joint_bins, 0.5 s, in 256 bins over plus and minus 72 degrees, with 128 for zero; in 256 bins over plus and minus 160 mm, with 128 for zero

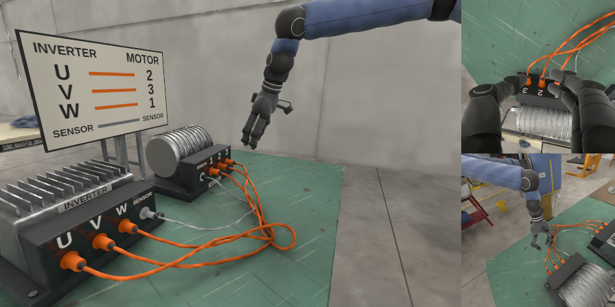R joints 120 45 -119 106 -68 -2 41, 848 -316 197, 35 -4 -94, -27 95 -14, 41, tips 0 -32 176, 15 31 178, -15 31 178. Torso joints 620. Base. Camera 360 298 389, 67 -68 -30, -71 -70 1

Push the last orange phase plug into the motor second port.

135 136 128 144 128 116 134 69 128 128 128 128 128 128 128 128 128 127 128 128 128
